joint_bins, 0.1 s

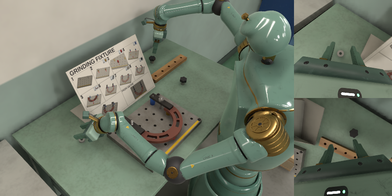R joints 122 64 -121 87 126 -86 -145, 529 -438 135, 13 5 -99, 15 -99 -3, 58. L joints 59 16 -43 69 34 -64 -131, 740 160 64, 79 -8 -61, -10 -99 0, 48. Torso joints 306. Base. Camera 351 804 960, 12 -71 -70, -98 -20 3

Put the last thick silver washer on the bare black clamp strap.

112 122 137 110 129 123 124 135 128 128 128 128 128 128 128 111 129 128 128 128
